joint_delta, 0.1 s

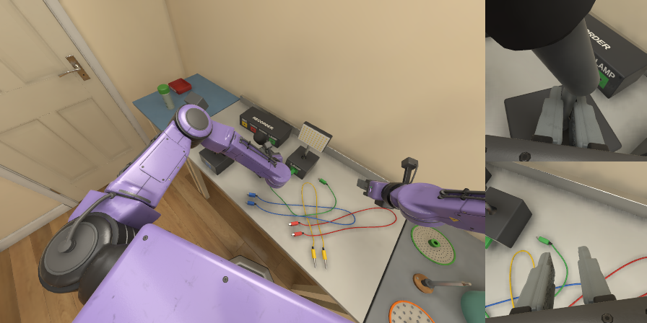R joints 151 24 1 127 7 19 131, 533 -262 204, 65 11 -75, 21 -98 3, 30. L joints 94 10 49 90 3 102 102, 611 123 112, 78 44 -44, 49 -87 0, 14. Torso joints 828. Base. Camera 121 28 713, 54 22 -81, 38 -92 0

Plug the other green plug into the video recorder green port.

R502502499504497504499500 L504499497507496508503486 B500500500
